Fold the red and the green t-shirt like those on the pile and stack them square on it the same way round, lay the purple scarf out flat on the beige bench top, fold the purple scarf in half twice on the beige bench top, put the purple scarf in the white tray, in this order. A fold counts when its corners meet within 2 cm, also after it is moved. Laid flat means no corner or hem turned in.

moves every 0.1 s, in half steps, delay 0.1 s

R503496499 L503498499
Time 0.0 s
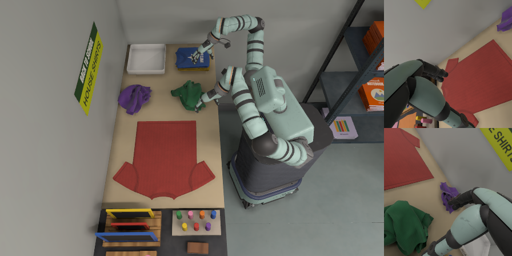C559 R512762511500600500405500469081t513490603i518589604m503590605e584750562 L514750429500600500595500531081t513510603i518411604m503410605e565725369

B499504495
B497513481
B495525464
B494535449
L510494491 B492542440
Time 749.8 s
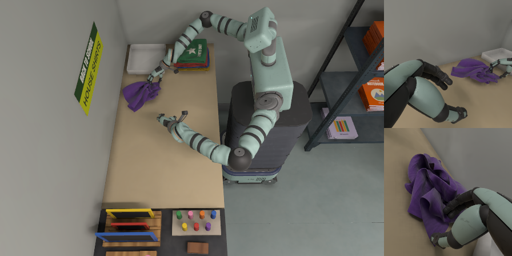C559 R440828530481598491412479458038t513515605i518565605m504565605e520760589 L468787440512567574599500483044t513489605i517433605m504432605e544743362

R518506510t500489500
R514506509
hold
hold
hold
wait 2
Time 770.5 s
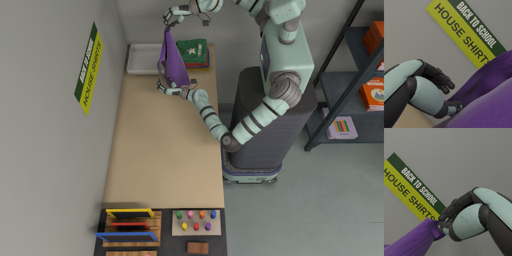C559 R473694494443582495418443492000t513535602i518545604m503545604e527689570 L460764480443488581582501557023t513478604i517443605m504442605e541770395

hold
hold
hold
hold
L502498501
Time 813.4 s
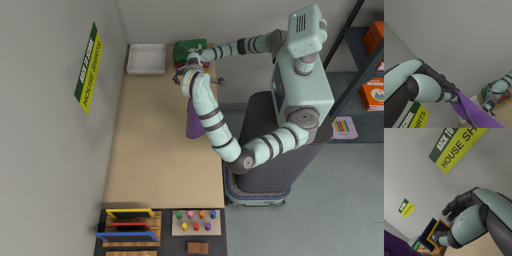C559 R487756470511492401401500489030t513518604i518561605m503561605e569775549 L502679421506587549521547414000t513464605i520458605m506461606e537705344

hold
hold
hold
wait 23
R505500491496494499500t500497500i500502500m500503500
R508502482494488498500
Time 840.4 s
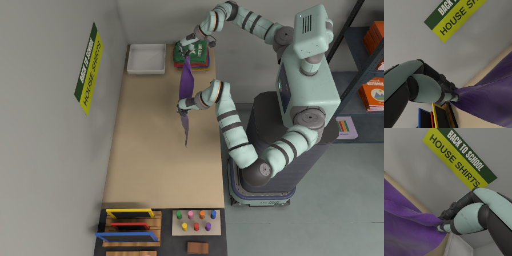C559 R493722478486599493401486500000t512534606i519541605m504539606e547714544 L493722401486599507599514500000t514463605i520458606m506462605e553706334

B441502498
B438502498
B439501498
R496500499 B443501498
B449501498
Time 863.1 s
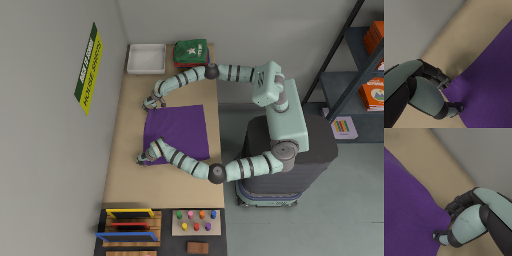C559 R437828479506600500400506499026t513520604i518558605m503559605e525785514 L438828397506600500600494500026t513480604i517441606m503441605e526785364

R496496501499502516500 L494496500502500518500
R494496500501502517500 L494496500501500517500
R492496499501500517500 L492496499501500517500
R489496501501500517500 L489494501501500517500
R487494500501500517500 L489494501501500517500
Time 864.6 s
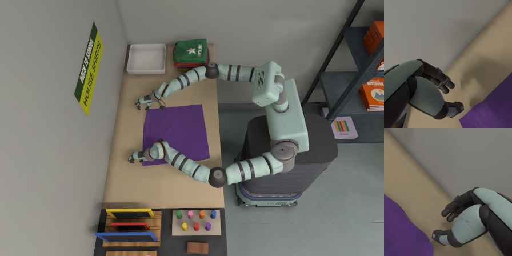C559 R426824479473596500404473500026t513520604i518558605m503559605e525788517 L426824397473596500596527500026t513480604i517441606m503441605e527788361

R506480500501500496500 L504480499
R507480498 L505480498499500497500
R508480501499500497500 L509480499499500497500
R510480501 L511478499501500498500e498486506
R510478501501500498500 L511478499501500496500
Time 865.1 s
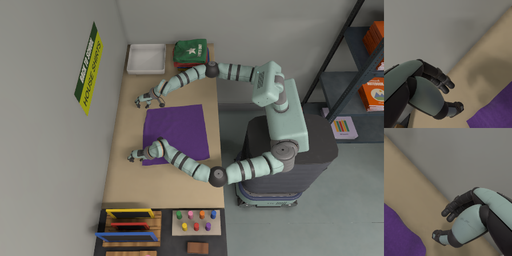C559 R427819479476597500403476500026t513520604i518558605m503559605e525786517 L427819397475597500597525500026t513480604i517441606m503441605e527785361

R513476500501500496500 L513478500
R516478501 L515478499501500498500
R518476502501500498500e500486506 L517476499499500497500
R518476502499500497500 L519476500499500497500
R516480501 L519480500
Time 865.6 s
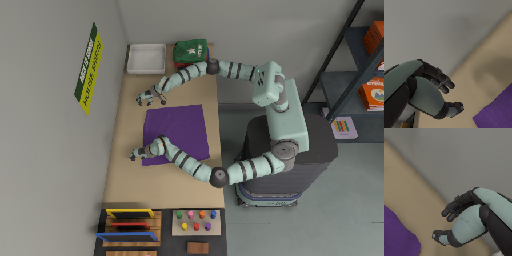C559 R430814480478598500402478500026t513520604i518558605m503559605e526781520 L431814397478598500598522500026t513480604i517441606m503441605e527781358

R515484501 L515484499501500498500
R511490499501500498500
hold
hold
hold
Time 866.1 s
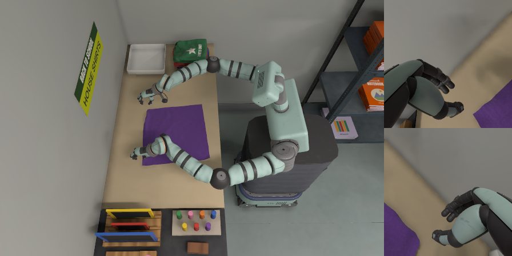C559 R432812480479598500402479500026t513520604i518558605m503559605e527780521 L432812397479598500598521500026t513480604i517441606m503441605e528780357

hold
L504494499
L504494499
L504494501
R504496499 L504494501
hold
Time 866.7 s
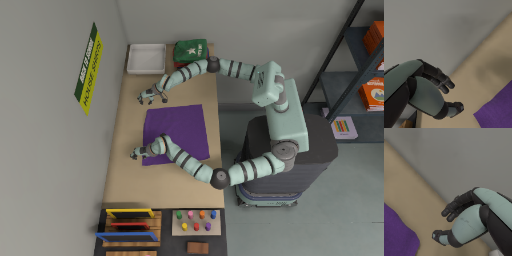C559 R432812480479598500402479500026t513520604i518558605m503559605e527780521 L432812397479598500598521500026t513480604i517441606m503441605e528780357

hold
hold
B496498500
B486494500
B475490500
B473488500
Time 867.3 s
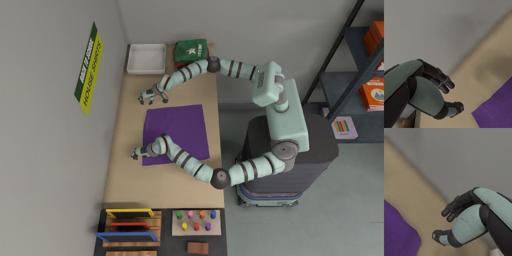C559 R434813480480598500402480500026t513520604i518558605m503559605e529780523 L434813398479598500598521500026t513480604i517441606m503441605e531780358

B481491499
hold
hold
hold
hold
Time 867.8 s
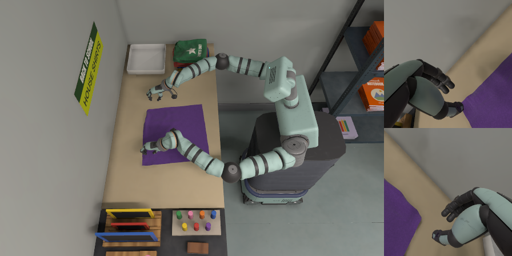C559 R443812485480598500402480500026t513520604i518558605m503559605e537781525 L443812402479598500598521500026t513480604i517441606m503441605e538780363

hold
R511488504
hold
hold
hold
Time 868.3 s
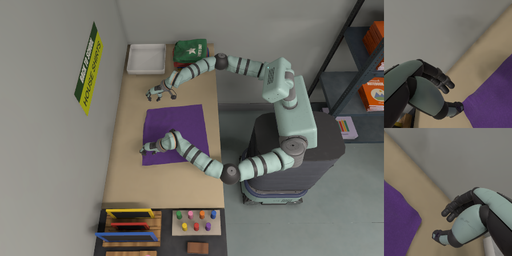C559 R443811485479598500402479500026t513520604i518558605m503559605e537780526 L443811402479598500598521500026t513480604i517441606m503441605e538780362

hold
R522494499501500498500 L523494501501500498500
R539496498499500496500 L539496503499500496500
R549498498500500494500 L552498503500500494500
R556500496500500494500 L562500504501500492500
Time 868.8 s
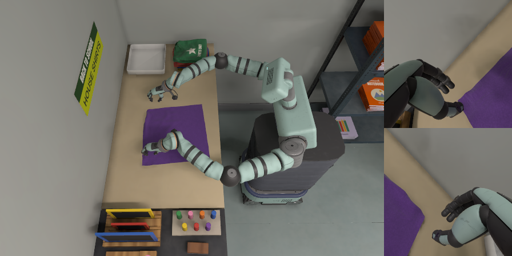C559 R448812484481598500402481500026t513520604i518558605m503559605e539780531 L448811402481598500598519500026t513480604i517441606m503441605e540780357

R561500495499500491500 L566500505501500492500
R562500498499500491500 L566500505499500491500
R560502497499500491500 L566502505499500489500
R560502497501500490500 L566504505501500490500
R559502499501500490500 L566504505501500490500
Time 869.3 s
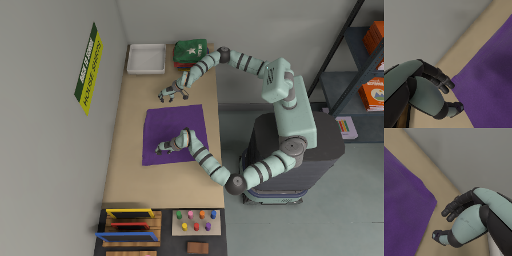C559 R464813483488599500401488500026t513520604i518558605m503559605e543779540 L466813404488599500599512500026t513480604i517441606m503441605e545778347

R558502498499500491500 L566504504499500489500e513486481
R557504500498498493500e514490522 L566504505
R559506501500498494500 L565504507500500494500
R559508501500500494500 L566508505500500494500
R554510502 L564510505500500494500
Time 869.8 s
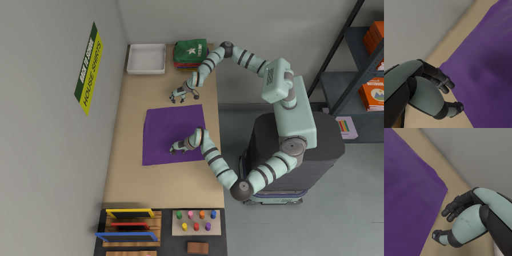C559 R478814483494600500400494499026t513520604i518558605m503559605e547776546 L482814405494600500600506500026t513480604i517441606m503441605e549775342

R554512502501500496500 L564512505
R556514502500500494500 L564512505499500496500
R554514504500500494500 L564514505500500494500
R551514505500500494500 L561514506500500494500
R541512503 L549512504
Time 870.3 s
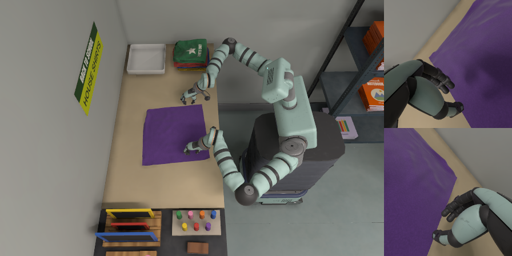C559 R493819484498600500400498499026t513520604i518558605m503559605e552776552 L499819407498600500600502500026t513480604i517441606m503441605e553774337

R528506503 L533508503
R515502501501500498500 L516502501501500498500
L506498500
hold
hold
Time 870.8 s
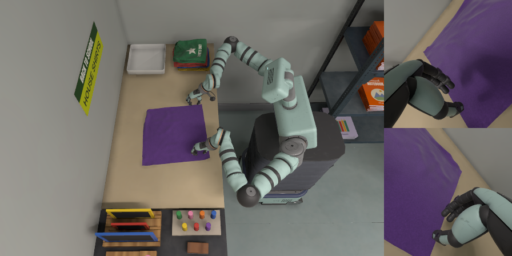C559 R499821485500600500400500499026t513520604i518558605m503559605e554775554 L507821407500600500600500501026t513480604i517441606m503441605e554773336

hold
hold
L500498500
hold
hold
L502498501
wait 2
R503502499 L502502501
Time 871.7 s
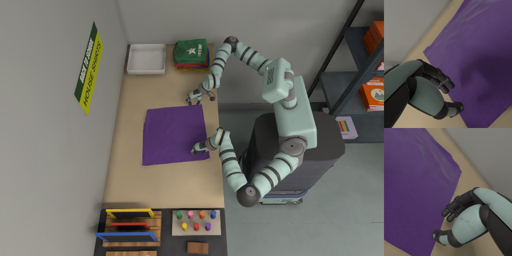C559 R499821485500600500400500499026t513520604i518558605m503559605e554775554 L507821407500600500600500501026t513480604i517441606m503441605e554774336

R503508499500498500500 L502508501500498500500
R502514501500496500500 L502512501500496500500
R502518501500496500500 L503516499500496500500
R503518499500496500500 L503518499500496500500
R503518499499496502500 L502516501500496500500
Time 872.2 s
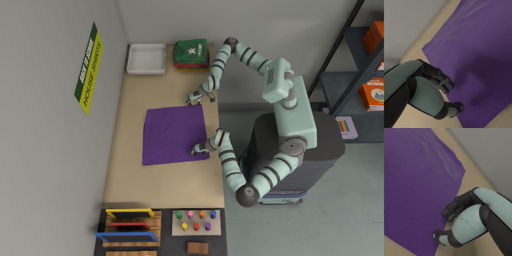C559 R499825485500600500400500497026t513520604i518558605m503559605e554777554 L506825407500600500600500503026t513480604i517441606m503441605e554775336

R503514499499496502500 L502512501500496500500
R502508501 L502508501
L503502499500498500500
hold
hold
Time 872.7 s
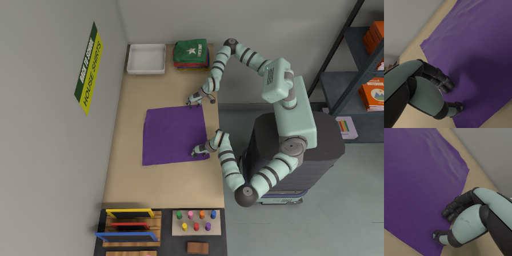C559 R499828485500600500400500495026t513520604i518558605m503559605e554780555 L507828407500600500600500506026t513480604i517441606m503441605e553777337

hold
R503498499 L502498501
L502502501
L502502501
R502498501 L502502501
L502502501
L502504501
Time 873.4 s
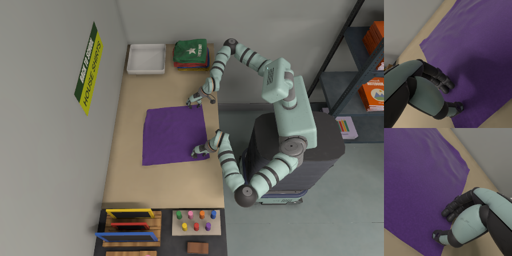C559 R499829485500600500400500495026t513520604i518558605m503559605e554780555 L506829407500600500600500506026t513480604i517442605m503441605e553778337

hold
R501500498
hold
hold
R502496501 L504504499
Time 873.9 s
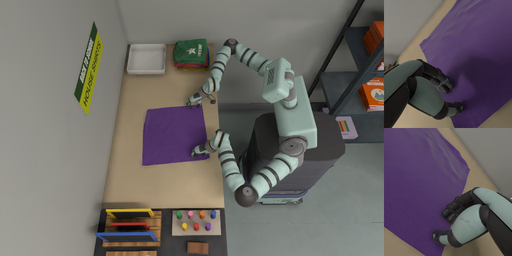C559 R500829485500600500400500495026t513520604i518558605m503558605e554780555 L506829407500600500600500506026t512480604i517442605m503441605e553778337

R508498501 L506502500i501499500
R515498501 L508502501499502497500m500500501
R522498499501502498500 L513502500499504497500i501500500
R523498500501504498500 L515502499500504500500
R525498500500504500500 L517502499500504500500
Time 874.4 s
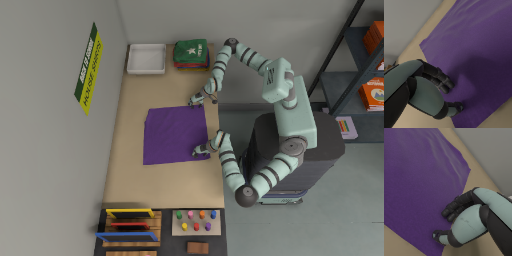C559 R503829485500600500400500496026t513520604i518558605m503559605e554780555 L508829407500600500600500504026t512480604i518441605m503441605e553777337

R527498501500504500500 L517502499501504498500
R527498501500504500500 L515502499501504498500
R526498498 L515502499498504499500i500501500
R526498498501504498500 L515502499498504499500m500501500
R525500500 L515502499501504498500
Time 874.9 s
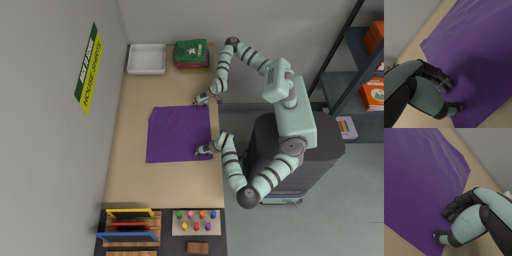C559 R510829485500600500400500499026t513520604i518558605m503559605e556779557 L512829407500600499600500501025t512479604i518441605m503441605e554777335

R525500500500504500500 L517502499501504498500i499500500
R525500500500504500500 L515502499501504498500
R522498499 L513502500
R515498499501502498500 L511500499500502500500t500501501m500500501
Lm500499501
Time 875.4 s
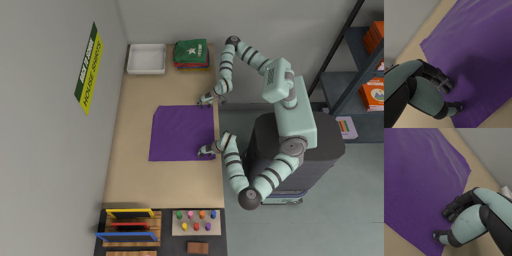C559 R516829485500600500400500502026t513520604i518558605m503558605e556778557 L515829407500600500600500498025t512480604i517441605m504442605e556777334

hold
Lm500499500
L502502501
R500494500t500497500i500504500m500504500 Lt501502500
R496480499500498500500t500495500i500506500m500507500
R490466499499496502500m500506500
R481466500499496502500i500502500m500502500 Lt501502500
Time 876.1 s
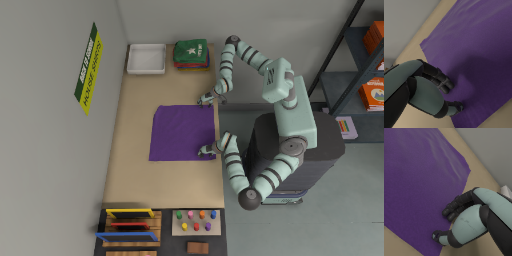C559 R515827485500600500400500502031t513518604i518561605m503562605e557776557 L515829407500600500600500497025t512479605i517442605m504442605e556777334

R473474499500496500500
R464484500 Li501500500
R456492500 Lm500499500
R448496499
R443496500 Lt500502500i500499500
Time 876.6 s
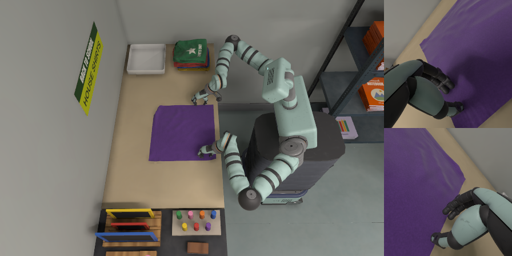C559 R507822485501600500400501499035t513515604i518563605m503564605e555775556 L515829407500600500600500497025t513480604i518442605m504442605e556777334

R439496498
R436496497 Lm500499501
R433496498
R432496500
R430496500
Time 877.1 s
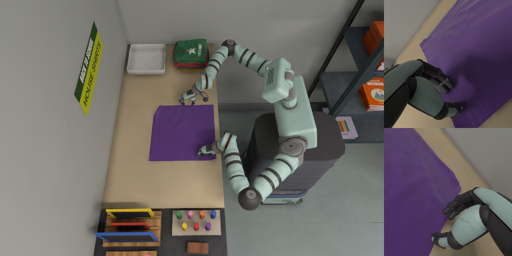C559 R489822484501600500400501499035t513515604i518563605m503564605e550779550 L515829407500600500600500497026t513480604i518442605m504442605e556777334

R433496498
R437496498
R441496499 Li500499501
R446496498 Lm499498501
R452500498 Lt500501501
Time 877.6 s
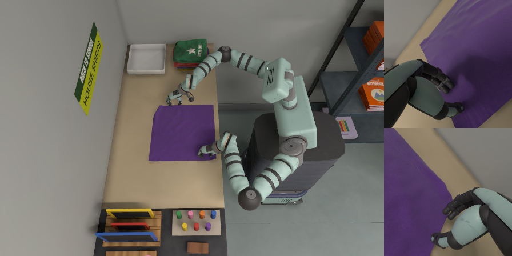C559 R470822484501600500400501499035t513515604i518563605m503564605e543782541 L515829407500600500600500497026t513481604i518441605m504442605e556777334

R458514498 Lt500500501
R466526499 Lt500499500i500499500
R477530500
R485526501 Lm500499500
R494514500 Lt500499500
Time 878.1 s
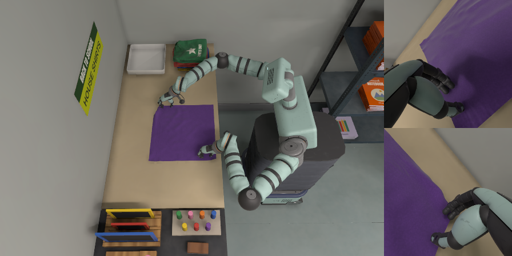C559 R459827484501600500400501500035t513515604i518563605m503564605e540786533 L515829407500600500600500497027t513481605i518441606m503441606e556777334

Li500499500
hold
Lt500499500
Lm501499501
Lm501499500
Lt500499499
R501498498
hold
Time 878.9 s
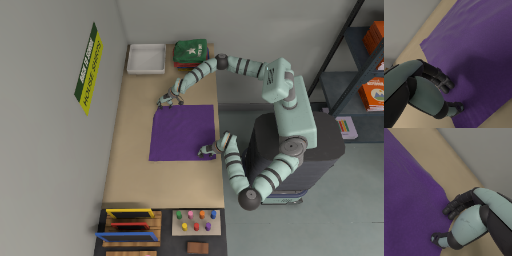C559 R458829484500600500400500499035t513515604i518563605m503564605e539787532 L515829407500600500600500497027t513480605i518441605m504441605e556777334

hold
Lt500500501m500500501
Lt500501501i500501500
R502498501 Lt500496500i500504500m500501500
R502500501 Lt500494499i500505499m500503499
R502502501 Lt500495499
Lt500498500
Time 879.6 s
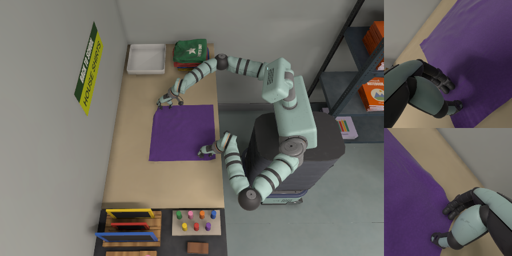C559 R458829484500600500400500499035t513515604i518563605m503563605e539787532 L515829407500600500600500497020t513476604i518445605m504443605e556777334

Lt500501500
R502502501i500501500 Li500499500
R502504501 Lm500500501
Lt500502501i500499501
hold
Rm500501501
hold
Lm499501500
Li500501500
Rt500505500i500496500m500495500
R504502499
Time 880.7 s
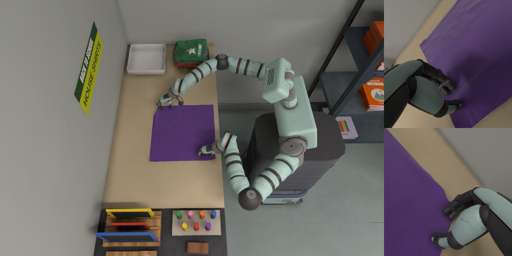C559 R458829484500600500400500499035t513515604i518563605m503563605e539787532 L515829407500600500600500497018t513476604i518446605m503444605e556777334

R506502500 Lt500501500
R506504500t500504500i500496500m500495500
R506504502i500496500m500496500
R506502502t500503500m500496500
R506502502t500504500i500496500m500496500
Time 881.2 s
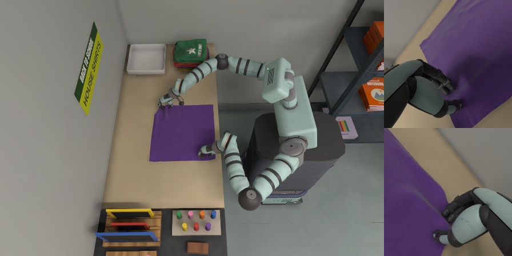C559 R459829484500600500400500499023t513521604i518557605m503556605e540787533 L515829407500600500600500497018t513476604i518446605m503445605e556777334

R506504500i500496500m500496500
R506504500t500504500m500496500
R506502502t500504500i500496500m500496500
R506502502t500504500m500496500
R506504502t500504500i500496500m500496500
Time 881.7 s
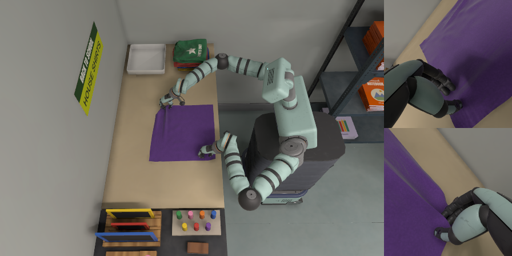C559 R460829484500600500400500499013t513525604i518552605m503550605e540787533 L515829407500600500600500497018t513476604i518446605m503445605e556777334

Rt500504500i500496500m500496500
Rt500504500m500496500
R502502501t500505500i500496500m500495500
Rt500505500i500496500m500495500
R503504499t500505500m500495500
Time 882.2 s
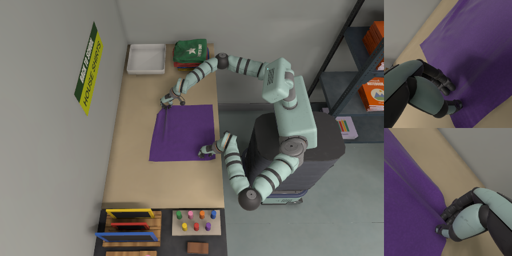C559 R460829484500600500400500499002t513530605i518546605m503543605e540787534 L515829407500600500600500497018t513476604i518447605m503445605e556777334

Rt500506500i500496500m500495500
R502504501t500507500i500495500m500495500
Rt500502499m500498499
Ri500493498m500499499
Rt501511497i500495498m501496498
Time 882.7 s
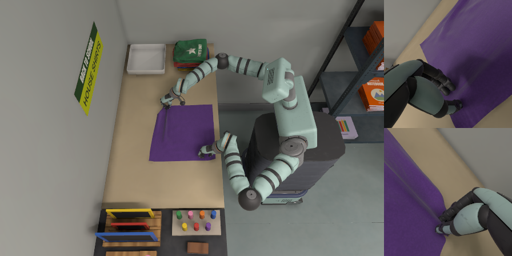C559 R460829484500600500400500499000t512530606i518543606m503541606e540787534 L515829407500600500600500497018t513476604i518447605m503445605e556777334

Rt502519494i499492496m501494497
Rt503527490i498487494m501492496
Rt503528489i498486493m501491495
Ri498486494
hold
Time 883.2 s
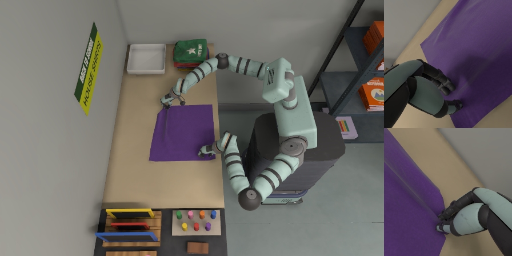C559 R460829484500600500400500499000t513534605i520543605m502540606e540787534 L515829407500600500600500497018t513476604i518447605m503445605e556777334

hold
hold
hold
R502496501
R504492501501500503500
R506486502501500504500i501485493
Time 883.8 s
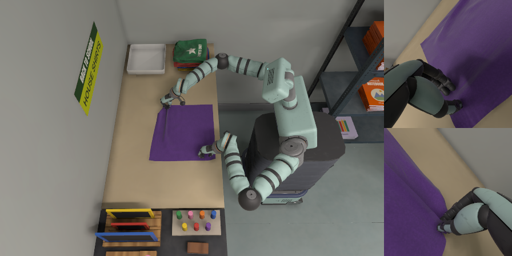C559 R460829484500600500400500499000t512534605i515544606m502539605e540787534 L515829407500600500600500497018t513476604i518447605m503445605e556777334

R508480501501500504500
R506476500501500504500
R506478500501500504500
R506478502499500504500
R504478499499500504500
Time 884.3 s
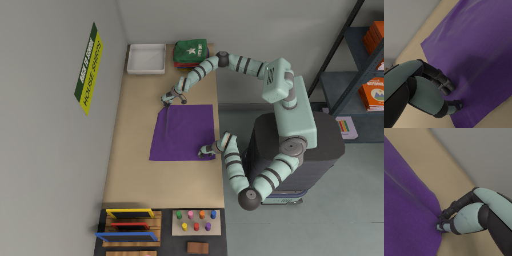C559 R461824484496600500400496500000t514534606i519543606m502538605e541785536 L515829407500600500600500497018t513477604i517447605m503445605e556777334

R504482499501500504500
R504486501
hold
hold
hold
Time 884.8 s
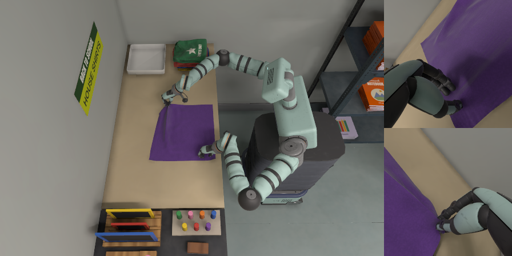C559 R462821484493600500400493499000t514534606i519543606m502538605e541784537 L515829407500600500600500497018t513477604i517447605m503445605e556777334

R503498499
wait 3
R504492501500500506500
R508488501499500515500
R513484500500500519500
R515480501499500523500
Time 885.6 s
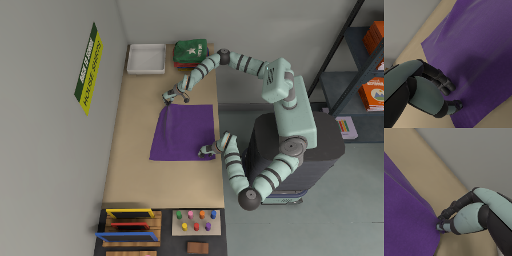C559 R462819484486599500401486499000t514534606i519543606m502538605e542784539 L515829407500600500600500497018t513477604i517447605m503445605e556777334

R515482499498500525500
R513484500500500525500
R511484499500500523500
R511486499500500523500
R511488499500500525500
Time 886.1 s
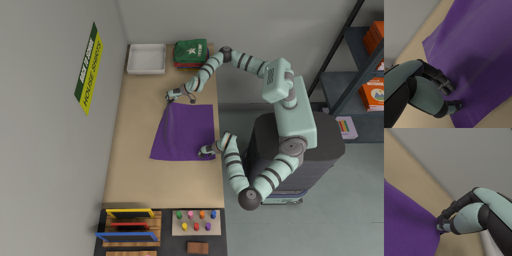C559 R465815484464593500407464499000t514534606i519543606m502538605e546786545 L515829407500600500600500497018t513477604i517447605m503445605e556777334

R510488501500500525500
R510488501500500523500
R511490499499500523500
R509490499498500525500e506516506
R509490499500500525500i497486494e506514506
